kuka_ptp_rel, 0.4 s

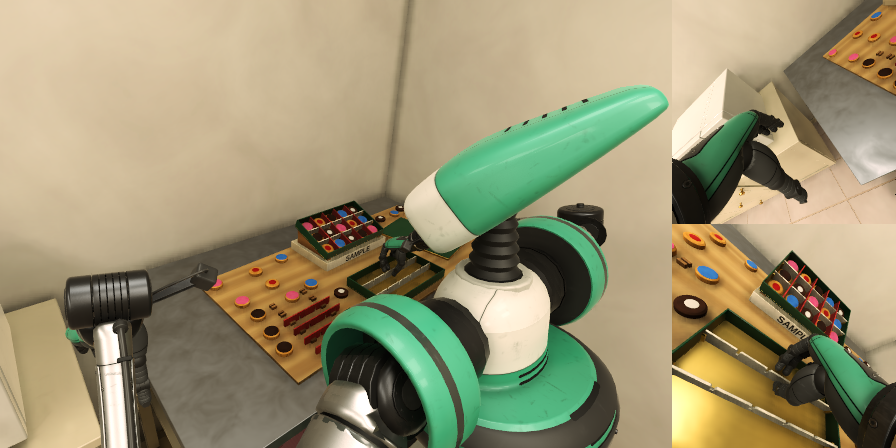R joints 63 86 -69 124 46 -47 52, 492 -316 39, 9 -1 -100, 99 5 9, 15, tips 15 32 125, 24 62 126, 6 62 126, -10 39 64, -22 39 57. L joints -26 60 77 132 85 -97 13, 334 428 247, 0 0 -100, -100 0 0, 96, tips 15 12 123, 21 -106 124, 4 -106 125, -13 -107 122, -28 -104 102. Torso joints 204. Base. Camera -135 485 689, 66 -60 -45, -65 -76 6

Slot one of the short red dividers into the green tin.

R: PTP_REL {A1 1.01, A2 0.91, A3 1.19, A4 0.98, A5 2.44, A6 -1.26, A7 -1.32}
R: SET_ring({ring_x 0.0, ring_y 1.1, ring_z 1.2})
R: SET_little({little_x -0.1, little_y 0.0, little_z 2.1})
L: PTP_REL {A1 0.01, A2 -0.06, A3 0.04, A4 0.01, A5 0.02, A6 -0.03, A7 -0.05}
